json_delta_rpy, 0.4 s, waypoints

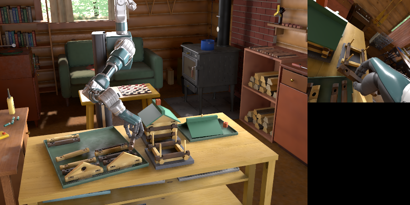R 65 -709 124, 0 0 -100, 98 -20 0, 17, tips 15 30 124, 23 62 125, 6 62 125, -10 43 56, -22 42 51. Base. Camera 9 -2161 810, 10 94 -34, 99 -11 -2

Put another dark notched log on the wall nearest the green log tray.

{"arm": {"position": {"x": 102.7, "y": -8.1, "z": 13.1}, "rotation": {"roll": -0.3, "pitch": 0.1, "yaw": 21.1}, "grip": 0.03, "thumb": {"thumb_x": 0.7, "thumb_y": 15.1, "thumb_z": -4.2}, "index": {"index_x": -0.8, "index_y": -6.2, "index_z": -2.1}, "middle": {"middle_x": -0.7, "middle_y": -8.2, "middle_z": -2.9}, "ring": {"ring_x": -0.3, "ring_y": -0.5, "ring_z": 0.1}, "little": {"little_x": 0.4, "little_y": 0.0, "little_z": 0.0}}, "base": {"forward": 0.1, "left": 0.1, "turn_left": 0.0}}
